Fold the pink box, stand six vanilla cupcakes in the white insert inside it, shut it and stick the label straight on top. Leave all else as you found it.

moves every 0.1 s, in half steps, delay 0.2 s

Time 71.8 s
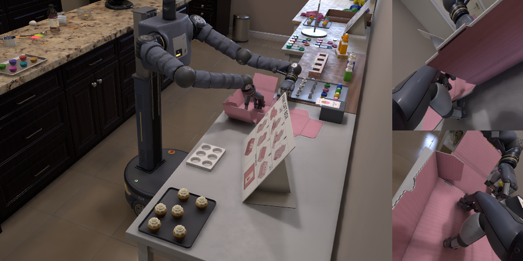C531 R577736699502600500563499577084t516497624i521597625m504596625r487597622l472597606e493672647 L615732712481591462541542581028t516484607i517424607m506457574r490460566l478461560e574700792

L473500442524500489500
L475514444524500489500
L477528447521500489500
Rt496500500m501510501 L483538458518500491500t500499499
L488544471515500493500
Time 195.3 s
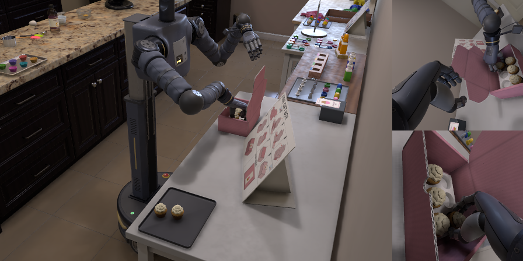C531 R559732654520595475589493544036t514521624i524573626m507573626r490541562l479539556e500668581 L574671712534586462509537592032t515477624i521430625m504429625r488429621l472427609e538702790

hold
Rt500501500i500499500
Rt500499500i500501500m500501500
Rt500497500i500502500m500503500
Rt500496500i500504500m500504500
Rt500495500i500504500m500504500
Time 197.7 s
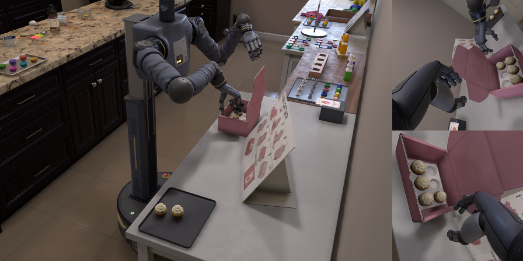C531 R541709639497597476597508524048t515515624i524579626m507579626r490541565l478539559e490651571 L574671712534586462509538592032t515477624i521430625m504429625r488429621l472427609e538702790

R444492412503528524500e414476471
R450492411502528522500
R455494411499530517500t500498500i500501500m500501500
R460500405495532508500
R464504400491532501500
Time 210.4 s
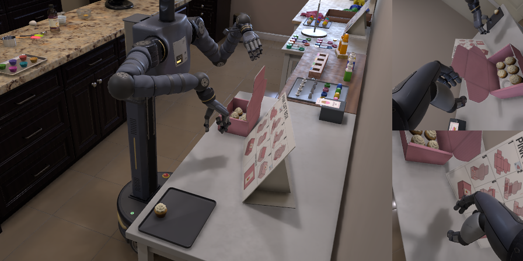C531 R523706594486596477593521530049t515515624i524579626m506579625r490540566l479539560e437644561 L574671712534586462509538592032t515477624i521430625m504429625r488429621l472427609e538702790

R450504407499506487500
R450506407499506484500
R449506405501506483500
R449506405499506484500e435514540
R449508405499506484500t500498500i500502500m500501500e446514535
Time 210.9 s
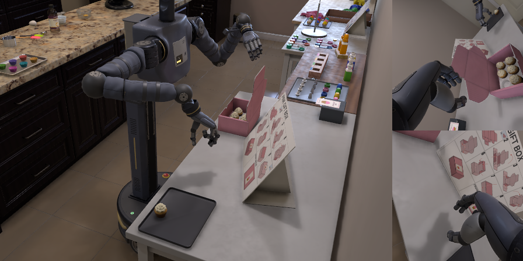C531 R509707567495597478596511524050t515514624i524580626m506580625r490540566l479539560e409647572 L574671712534586462509538592032t515477624i521430625m504429625r488429621l472427609e538702790

R450510407501506483500e459514530
R449510405499506484500m500501500e468510524
R450512407499506484500e480514517
R450512407499506484500e487518513
R451512408499506484500
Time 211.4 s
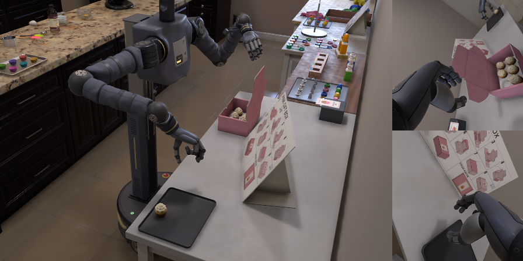C531 R497709544507598479598497519053t514513624i524581626m506581625r490540566l479539560e399650578 L574671712534586462509537592032t515477624i521430625m504429625r488429621l472427609e538702790

R452514410499506484500t501499500i499501500m500501500
R451516413499506484500
R454518413501504486500i500501500
R457532418500504488500
R463544429
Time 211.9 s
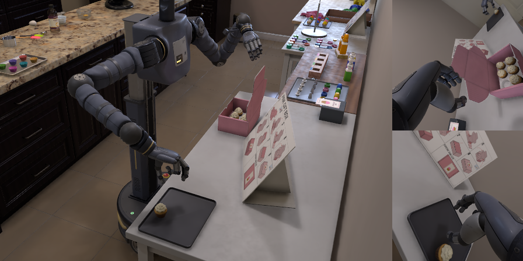C531 R483713517522595479597480513055t515512624i523582626m506582625r490540566l479539560e400655578 L574671712534586462509538592032t515477624i521430625m504429625r488429621l472427609e537702790

R476532456
hold
hold
hold
hold
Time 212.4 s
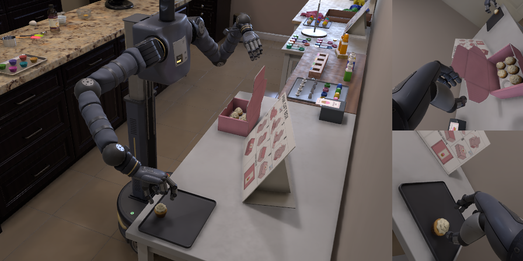C531 R477720505526594479596476511055t515512624i524582626m506582625r490540566l479539560e405656574 L574671712534586462509537592032t515477624i521430625m504429625r488429621l472427609e537702790

hold
Re498514504
hold
R500498500e497524507
Re498530508
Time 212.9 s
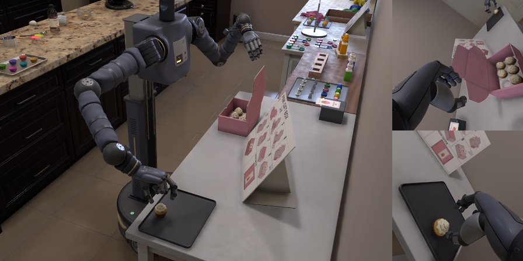C531 R477720505525594479597477511055t515512624i524582626m506582625r490540566l479539560e405657575 L574671712534586462509537592032t515477624i521430625m504429625r488429621l472427609e538702790

Re500532507
Re501532506
Re501532509
R498512501
R493534500499500498500e506540510
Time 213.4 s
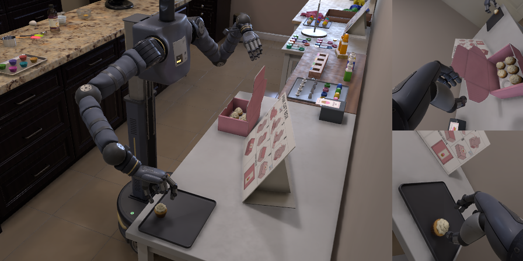C531 R477720505525594479597477511055t515512624i524582626m506582625r490540566l479539560e405666577 L574671712534586462509537592032t515477624i521430625m504429625r488429621l472427609e538702790

R489548497e519580519
R494550499e532596522
R503542501t500509500i500492500m500491500e531568516
R504528502t500512500i500488500m500488500e521536508
R501514502500500500500t500511500i500488500m500489500e511516503
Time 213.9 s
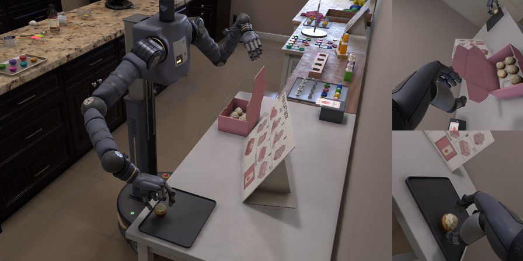C531 R475730505526594478596476511055t515512624i524582626m506582625r490540566l479539560e410683581 L574671712534586462509537592032t515477624i521430625m504429625r488429621l472427609e538702790

Rt500503500i500499500m500499500r500500499l500500499e503506501
Rr500501498l500500498
Rt500503499m500501499r500500497
Rt500504499i499497499m500497499r500500498l500500498
R500500500r500500498
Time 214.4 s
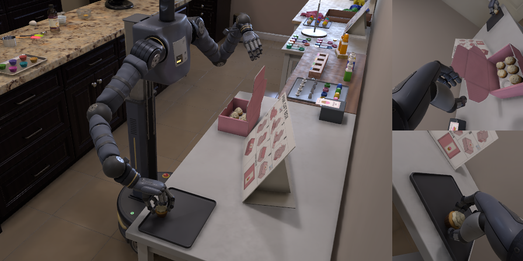C531 R476732505526594478596476511039t515520624i524575626m506574626r490540564l479539558e411685581 L574671712534586462509538592032t515477624i521430625m504429625r488429621l472427609e538702790

hold
Ri500498500l500500499
hold
R500484500
R500452500
R504424507
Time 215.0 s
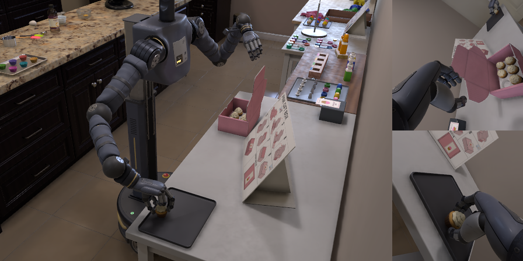C531 R476732505526594479596476511036t515521624i524573625m506572625r490540562l478539556e411684581 L574671712534586462509537592032t515477624i521430625m504429625r488429621l472427609e538702790

R511412522
R520426540502496499500
R530454557501492497500
R536478567501488497500
R539486575502486496500e486518523
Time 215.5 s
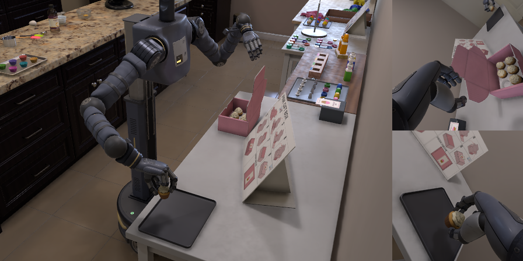C531 R480713513528594479596475514036t515521624i524573625m506572625r490540562l478539556e404679583 L574671712534586462509537592032t515477624i521430625m504429625r488429621l472427609e538702790

R541488578502486496500e489522523
R544488583501488494500
R546488587500488496500
R547490591501486494500
R548492593502486496500e493512516
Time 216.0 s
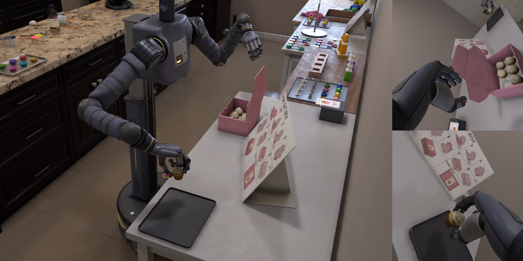C531 R490710532532593483593472524036t515521624i524573625m506572625r490540562l478539556e401683588 L574671712534586462509537592032t515477624i521430625m504429625r488429621l472427609e538702790

R549492595502486496500e497512514
R552490597500486496500e498508508
R552492600500486496500e499504503
R552494600502488496500e503502498
R552492597502488496500e508498490
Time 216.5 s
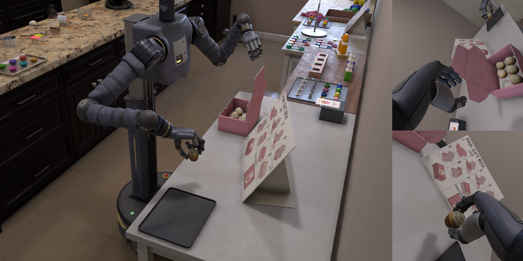C531 R504708557537592487588469535036t515521624i524573625m506572625r490540562l478539556e399685592 L574671712534586462509537592032t515477624i521430625m504429625r488429621l472427609e538702790

R552492597501486494500e509476476
R552492597500486496500e504424449
R551494595500488496500e516372422
R553494594501488494500e544360415
R555496593502484496500e575372419
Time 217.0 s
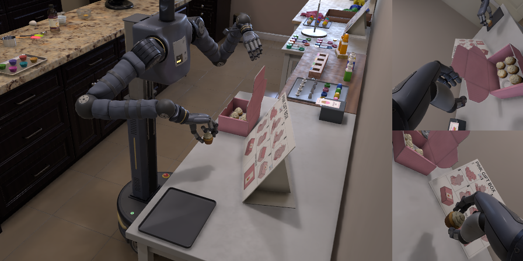C531 R518706584541591492583466545036t515521624i524573625m506572625r490540562l478539556e400678586 L574671712534586462509537592032t515477624i521430625m504429625r488429621l472427609e538702790

R555494590502482496500
R557496589500482496500e618406439
R557496589502480496500e620442455 Le506502499
R558494591502478496500e616478467
R559496593504478495500e613506478 Le494500499
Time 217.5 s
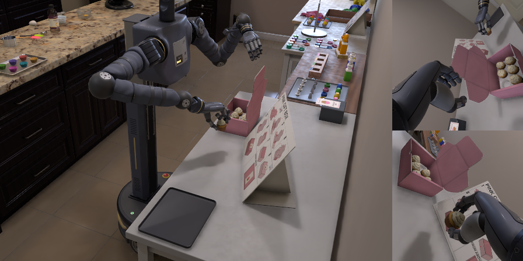C531 R532705608545589499574464557036t515521624i524573625m506572625r490540562l478539556e421646566 L574671712534586462509537592032t515477624i521430625m504429625r488429621l472427609e538702790

R555498593503482498500e607528486 Le497500499
R549500592501494502500e599548498
R545502597498506504500e606560505
R544504602496514505500e621566517
R542504606497520507500e635562532
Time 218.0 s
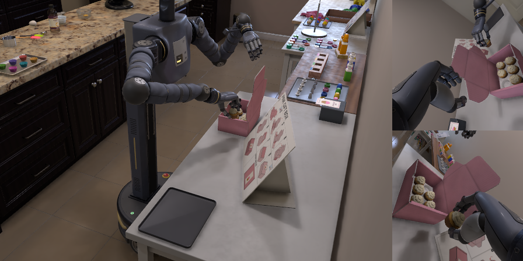C531 R548705636544589506566463565036t515521624i524573625m506572625r490540562l478539556e457651561 L574671712534586462509537592032t515477624i521430625m504429625r488429621l472427609e537702790

R542504606495522508500e648552554
R539506605495522508500e646546570
R537510602496522509500e637540585
R532514595496522509500e620534593
R531514584495520508500e601528595
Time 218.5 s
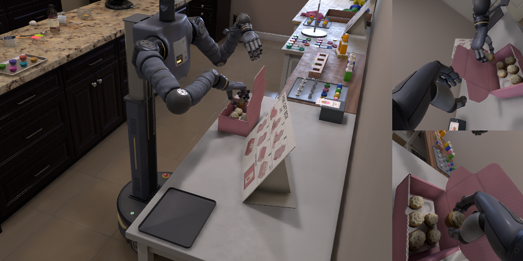C531 R557706661538592496579470554036t515521624i524573625m506572625r490540562l478539556e488663572 L574671712534586462509537592032t515477624i521430625m504429625r488429621l472427609e538702790

R533526565497516507500e571526581
R544550537e535530554
R543574513e508536528
R526590500e491546515
R510582496e485544509
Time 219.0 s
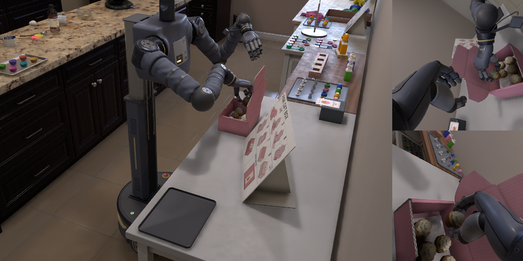C531 R569717678531594489587476543036t515521624i524573625m506572625r490540562l478539556e511673594 L574671712534586462509537592032t515477624i521430625m504429625r488429621l472427609e538702790

R502556496
R499528498499500498500
R499512498
hold
hold
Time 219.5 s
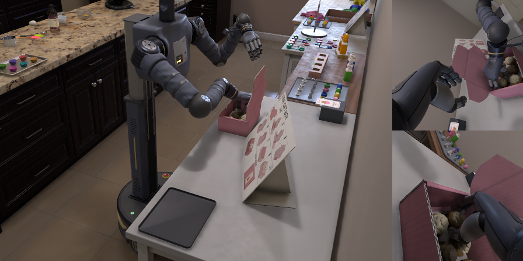C531 R570730678532594489587475543036t515521624i524573625m506572625r490540562l478539556e508680596 L574671712534586462509537592032t515477624i521430625m504429625r488429621l472427609e538702790

hold
Rt501501500m500499500
Rt500501500i500499500m500499500
R498500501t500498500i500502500m500501500
R498496501t500497500i500503500m500503500
R498472501t500495500i500504500m500504500
R497442502i500504500m500505500
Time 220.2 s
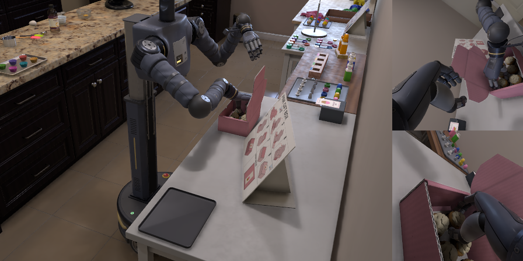C531 R570730678532594489587475543036t515521624i524573626m506572625r490540562l478539556e508680596 L574671712534586462509537592032t515477624i521430625m504429625r488429621l472427609e538702790

R487420506r500500502l500500502e519452493
R478412506498498501500e519448493
R472430496494490501500t500499501r500500502e506454482
R470456481492482502500r500500502l501500502e490458469
R467470469489480502500t500499500e480458460
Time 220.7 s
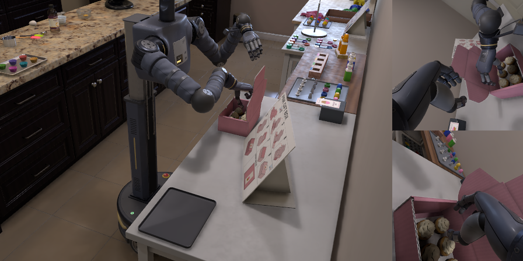C531 R567713679532594489586476545047t515516624i524578625m506578625r490540564l478539558e511670593 L574671712534586462509538592032t515477624i521430625m504429625r488429621l472427609e538702790

R465472463488478503500t500502500i500499500r500500502e474456457
R462474457488478503500t500506499i500497499m500497499r499500500e465452451
R461476451489478502500t500501500i500499500m500499500r500500501
R459478445489478502500t500506500i500497500m500496500r500500499l500500499
R458480439488476503500t500498500i500500501m500500501r500500501l500499500
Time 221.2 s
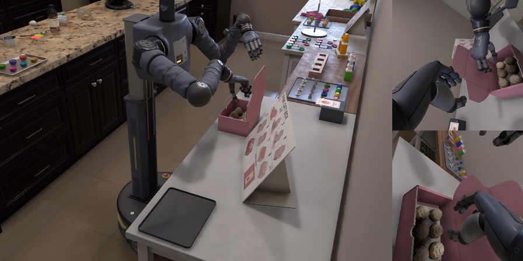C531 R557705669533593485576483563042t515519624i524576625m506577625r490540566l479539559e503658581 L574671712534586462509538592032t515477624i521430625m504429625r488429621l472427609e538703790

R455482434488476503500t500498500l500500501
R454484429488478503500t500499500i500499500m500499500r500500501l500500501e413448446
R453484423488478503500 Le499498503
R453486416488478503500
R452488410488478503500
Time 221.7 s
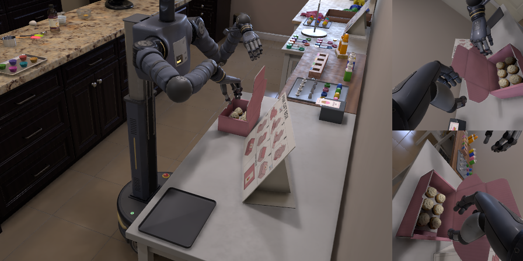C531 R547700654535592482562491578043t515518624i524576626m506576626r490540566l479539560e486648569 L574671712534586462509538592032t515477624i521430625m504429625r488429621l472427609e538703790

R454492413489480502500
R472494447493488500500
R491498482
hold
hold
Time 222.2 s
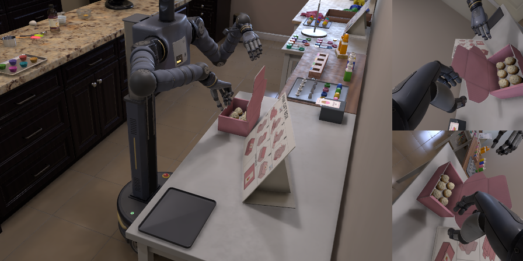C531 R535697633538590480548499588040t515519624i524574625m506575625r490540566l479539560e457640561 L574671712534586462509537592032t515477624i521430625m504429625r488429621l472427609e538702790

hold
hold
R497500499
R497500499
hold
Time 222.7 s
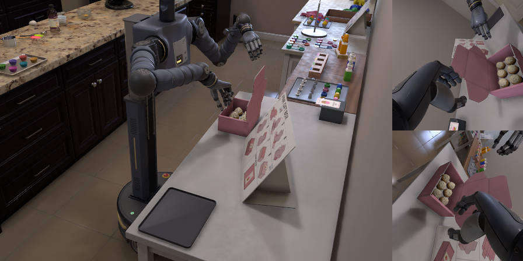C531 R536697633537591480548500588040t515519624i524574625m506575625r490540566l479539560e457640561 L574671712534586462509537592032t515477624i521430625m504429625r488429621l472427609e538702790

hold
hold
B499500500
B491500497
B477500493
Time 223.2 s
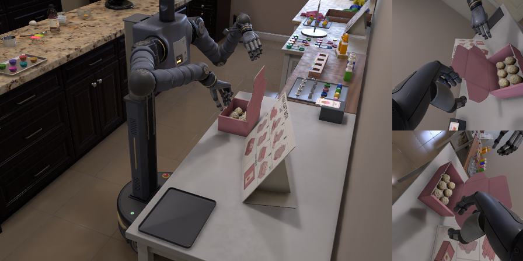C531 R535697633537591480548500588040t515519624i524574625m506575625r490540566l479539560e457640561 L574671712534586462509537592032t515477624i521430625m504429625r488429621l472427609e538702790

R495498503 B461500488
B450501485
B446501483
B448501485
B457501488
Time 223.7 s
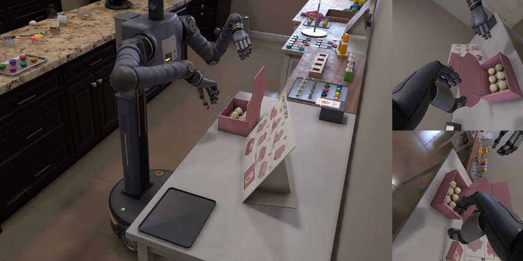C531 R517697638536591478551500586040t515519624i524574625m506575625r490540566l479539560e440640567 L558671715532586461512537592032t515477624i521430625m504429625r488429621l472427609e527702794

B471500492
hold
hold
hold
hold
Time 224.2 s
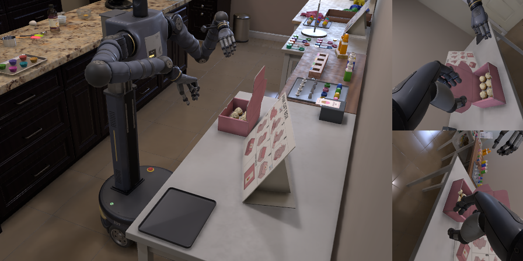C531 R500697644536590477554500584040t515519624i524574625m506575625r490540566l479539560e417640577 L543671720532586459515538591032t515477624i521430625m504429625r488429621l472427609e514702800

hold
hold
hold
hold
hold
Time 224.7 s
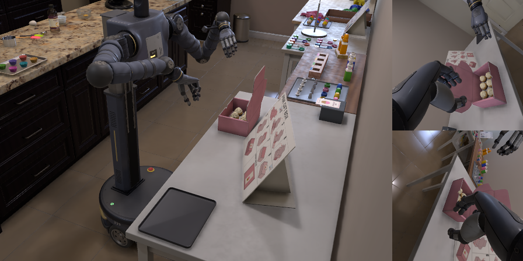C531 R500697644536590477554500584040t515519624i524574625m506575625r490540566l479539560e418640577 L544671720531586460515538591032t515477624i521430625m504429625r488429621l472427609e514702800

hold
hold
Lt500504501i500494501m500498500r500501500
Lt500514502i501485502m501489502r500511495l502505499
Lt500526501i502474501m502477502r501528475l504521490
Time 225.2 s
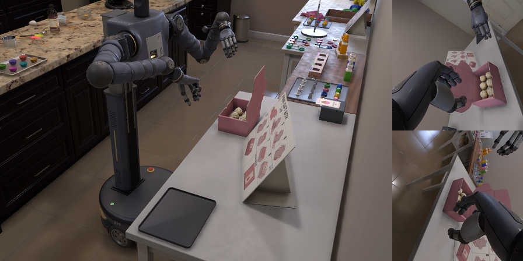C531 R501697643536590477554500584040t515519624i524574625m506575625r490540566l479539560e418640577 L545671720531586460515537591034t515477624i521429625m504429625r488429621l472427609e514702800

Lt500528499i502474499m502470500r502529455l507534469
Lt500522497m502476498r501517457l505527458
Li501490497r500503473l501510465
Lr500500492l500500481
Li500497499r501500498
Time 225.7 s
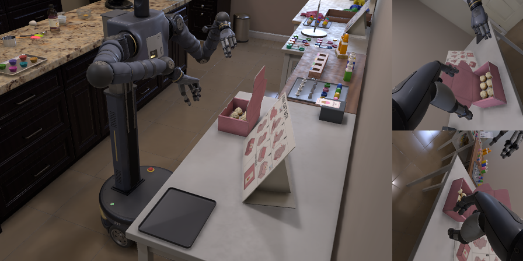C531 R501697643536591477554500584040t515519624i524574625m506575625r490540566l479539560e418640577 L545671719531586460515537591096t515509624i524397625m506396626r489461574l479463572e514702800

R507498495500498500500 L506502501502502499500t500496501i500502500m500504500r501499497l501500497
R532492470498488497500 L535518507504512492500t500489501i500510500m500512500
R561486442498476494500 L568534513510524486500t500487501i500512500m500512500
R579482429499470491500t500507499i500496499m500497499r500500499l500500499 L583542512513530481500t500487500i500511500m500512500
R582480432497468490500t500502500i500498500m500498500 L582540508512530479500t500488500i500511500m500512500
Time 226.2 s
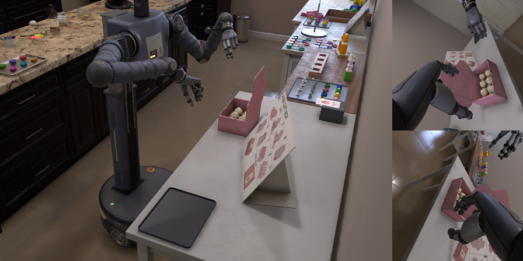C531 R507696637539590480546500589040t515519624i524574625m506575625r490540566l479539560e418639577 L552675721532586460525533591082t515502624i524407626m506404625r490460567l479461560e515702800

R575480437496468491500t500508499i500496500m500496499r500500499 L576536507512530479500t500487500i500512500m500512500
R570482443496468491500t500498500i500500501m500500501r500500501 L570534505515530480500t500487500i500511500m500512500
R566484448499468491500i500501500r500500501 L566530502515530480500t500489500i500511500m500512500
R562486453499468491500t500498501i500499500e551516506 L563526499512530479500t500492500i500505500m500505500
R557488462497470490500i500499500m500499500e550512508 L559522497512530479500t500498500i500505500m500505500e539480472
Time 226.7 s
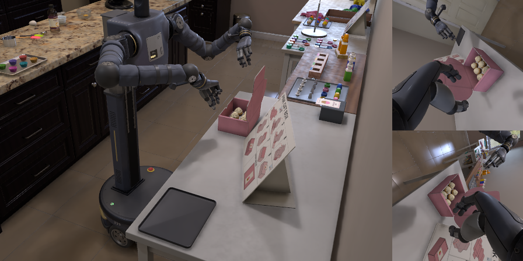C531 R528691621551586491519499598034t515523624i524572626m506572625r490540566l478539559e427642577 L572685723536585461555515582045t515483624i524424626m506423625r490460567l479461560e524695797

R550490470497470490500e549512510 L553520495510530480500t500498500i500504500m500504500
R540492484499468488500 L541510488504532485500t500501500i500501500m500501500
R537490496501468487500 L530500481496534488500t501490498i500505499m500504499r500500498l500500499
R533496506501468487500 L520498473491534491500t500497500i500501500m500502500r500500499l500499500
R534496510501466487500t500502500i500499500m500499500 L517498468488534494500t500493499i500505499m500504499r500500499l500500499e529478475
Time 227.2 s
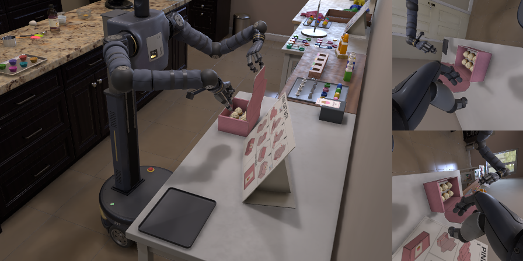C531 R541688616559580507490499599033t515523625i524571626m506571626r490540566l478539559e440646580 L585688720536581454578501563035t515478624i524429625m506428625r490460566l479461560e534690789

R534498513504466488500t500501500m500498500 L514496465487536492500t499501501i500500501m500501501r500500501l500500501e529470479
R534496517504468488500i500499500 L512496462487536492500t500493498i500504499m500504499r500500499l500500499e530468474
R531498522502468489500 L509494457488536494500t500502500i500498500m500500501r500500501l500500501e530468466
R526498526502470489500 L504492458490532493500m500499500e528470467
R517498517501482492500 L501494474494520495500t500504501r500500501e516480481
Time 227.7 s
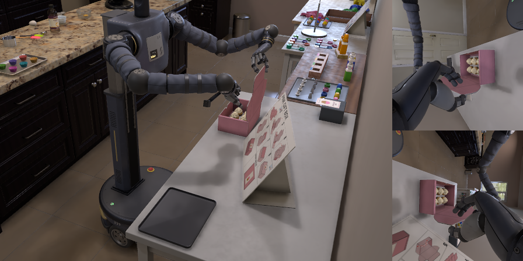C531 R550687620562573528460499591030t515524625i524570626m506569626r490540566l478539559e455651586 L588687709522573435594501534023t515471623i524433625m506433625r490460565l478461559e541683781

R505500507500494497500 Lt500502501
L497498500
hold
hold
R502500499
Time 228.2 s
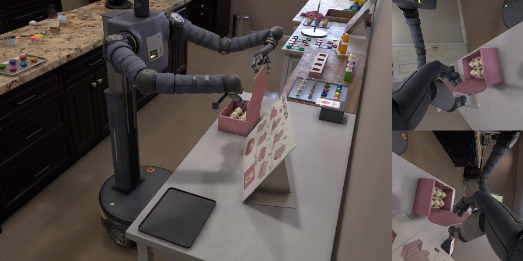C531 R552686623562570534452500588030t515524625i524570626m506569626r490540566l478539559e459651588 L588686706518571432597500525030t515476624i524431625m506431625r490460566l478461560e544680779

R511510502t500504499i500498499m500498499r500500499 L505512489500502500500t500497499m500501500l501500499
R528528512500498500500t501514497i499493499m500493498r500500498l501500499 L510530473500504500500t501487497i499505499m500505498r500500498l501500498
R536542519498496501500t500501500i500499500m500499500r499500500l501500500 L514540461500504500500t500495500i500504500m500505500r499500500l501500500
R534540517498496501500t500507498i500496499m500496499r500500499 L514540461500504500500t500499501
R523528511t499495501i501499500m500499501r500500501l500500501 L506528474t500504502i501502501m500503501r500500501l500500501
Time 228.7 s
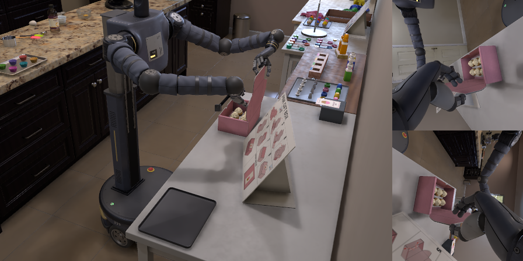C531 R557691625562571535451500587018t516532623i523565625m506565624r490540565l479539559e464654592 L590691701516571431597500523018t515468623i523434625m506434624r490460565l479461559e544681774

R506512508500502500500t500504500i500498500m500498500 L497512490500498500500t500504500i500503500
R493500507500506500500t500504499i500498500m500498499r500500498l500500498 L491500501500494500500t501494498i500502499m500503499r500500499l500500499
R487496506500506500500t501508499i499497500m500497499r500500497 L486498505500494500500t501490498i499503499m500504499r500500497l500500498
R487498506500506500500t501508498i499496499m500496499r500500497l501500497e478492483 L486500505500494500500t501490498i499503499l500500497
R489500505500506500500t500507498i500496499r500500497l500501498 L491500504500494500500t500493499m500503499r500500497
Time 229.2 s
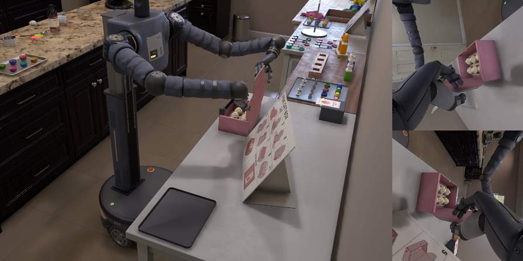C531 R558695627562571533453500588013t516534623i523563625m506563624r490540564l479539558e465656593 L589695698517571432597500525014t516467623i523437624m506438624r490460565l479461559e544683773

R489500505500508500500t500507498i500496499m500496499l500501498 L490500503500492500500t500494498i500503499m500505498l501499498
R491500509500510500500t501507498m500495499r500501498l500501498 L487498502500490500500t500493498m499506498r500499498
R491500509499510498500t501508497i500497499r500501498l500501498 L486498500498490501500t501492498i500503500m499506498r500499498l500499498
R490500510500510500500t501510497i500497499m499494498r500501498 L487498499498490501500t501491498m499506498
R493500510502510499500t501511496i499497499m499494497r500501498 L486500498500490500500t501490497i500503500m500507498r500499498
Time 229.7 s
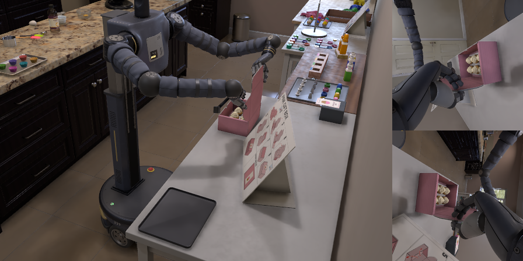C531 R556695629564571529459500591006t516538622i523558624m507560624r490541561l479540555e461655590 L587695698522571433595500531008t516463623i523441623m506440624r490459562l479460556e542686776

R494498512502512499500t501512496m499493497l500500499 L486498498500488500500t501488496i500504499m500508497
R493498515500516500500t501512496i499497500m500492497 L483498497501484502500t501487496i499504499m500508497l501500499
R491498519498524504500t501512496 L481498494504476502500t501486495i499504499m499508497r500500499
R489498523497530507500t501513495i500496499m500491496 L477500492505470504500t501486495i499504499m499510496
R490498524500534507500t501515494i500494498m499491496 L476500490505466504500t501485494m499510496l500499499
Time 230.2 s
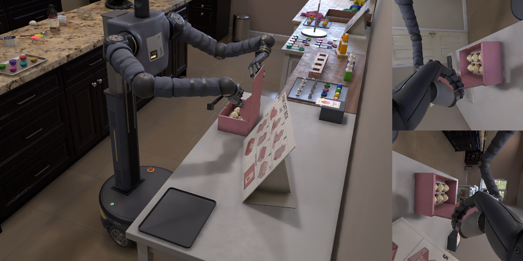C531 R554695631567571520470500596001t516541622i522555623m506559624r490542559l478541553e456655587 L583695698530572437590500543001t516460623i522446623m507442624r490458560l479460554e538689781

R493500525500534507500t501516494m499491497r499501499e486464490 L477498489505466504500t501483493i500505498r500499499e484502529
R495500523500534510500t501517493i499493497m499491496 L478498486507466507500t501482492i499506497m500510495
R497500524501534512500t501518492i498492497m499490496l500501499 L482500486509466509500t501481492i499507497m500511495r500499499l500500499
R500500524501536512500t501520492i498491497m499489495r500500499 L481500484509466509500i499508497
R502498523501534512500t502520491i498491496 L483500483507466510500t501480491r499500499
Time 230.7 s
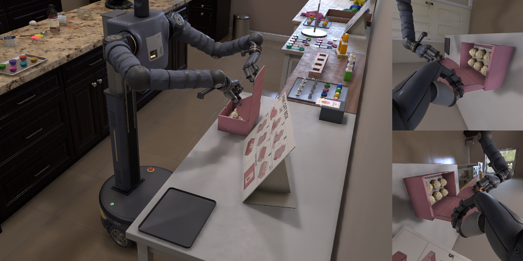C531 R552695637563577497504500600000t516541622i523554623m506557624r490542558l478541553e451644584 L578695696545577455571500571000t517459622i522446623m507444624r490458558l478459553e534690788

R503500522503530510500t502522490i499490496m500488495 L484500482504470509500t501478490i498510496m498512494l500500499
R507500524505526511500t501516494i499492497m500491497r500501499l501500499e526440523 L486500480504474509500
R509500523504526512500t500515494i499493497m500492497e531438530 L488500479507476510500t501476489i498511495r500499499l500499499
R509502523504526512500t500518492i498491496m499491496r500501499e534436537 L488500476505476511500
R509502523504526512500t500517493i498492496m500493496e535438542 L488500476505476511500
